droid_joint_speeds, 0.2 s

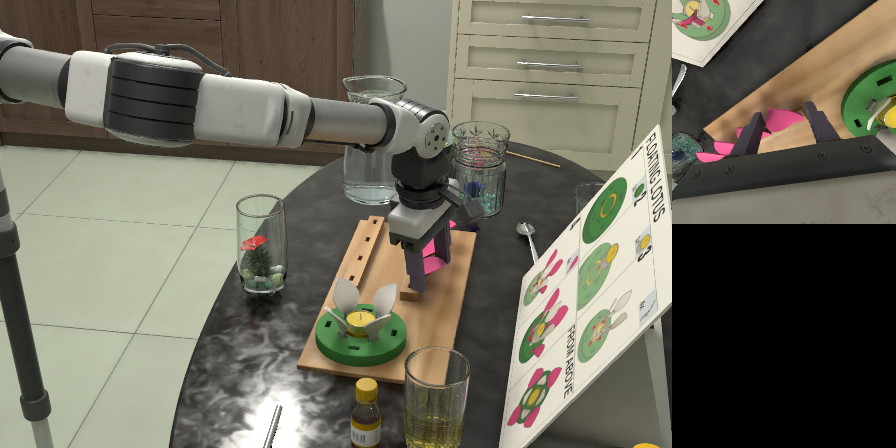R joints 9 94 -111 79 -81 60 -105, 779 314 59, 7 17 -98, -13 -98 -17, 58. Torso joints 637. Camera 1177 -743 742, -40 78 -48, 89 46 0

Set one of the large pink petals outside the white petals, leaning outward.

[0.02, 0.01, -0.01, 0.05, -0.04, -0.04, 0.04, 0.62, 0.000]
